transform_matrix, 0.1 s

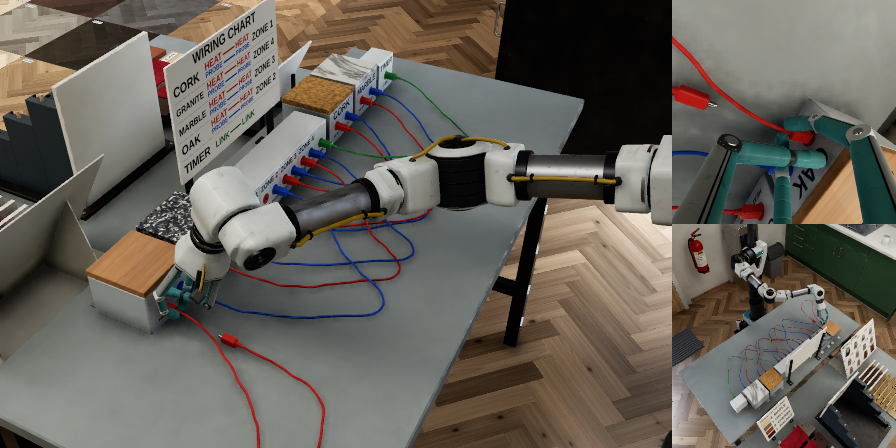R 800 -2 45, 40 -6 -91, 91 -13 40, 24, tips 0 38 172, 8 2 200, -9 3 200. Base. Camera 246 740 936, 28 -73 -62, -93 -36 0
matrix: 0.140 0.906 0.400 0.800 0.990 -0.129 -0.055 -0.002 0.002 0.404 -0.915 0.045; gripper: 0.024; thumb: 0.000 0.038 0.172; index: 0.008 0.002 0.200; middle: -0.009 0.003 0.200
base: 0.000 0.000 0.000

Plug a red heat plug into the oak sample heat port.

matrix: 0.141 0.903 0.406 0.798 0.990 -0.129 -0.056 -0.003 0.002 0.410 -0.912 0.045; gripper: 0.031; thumb: 0.000 0.037 0.172; index: 0.001 0.016 0.199; middle: 0.004 0.013 0.198
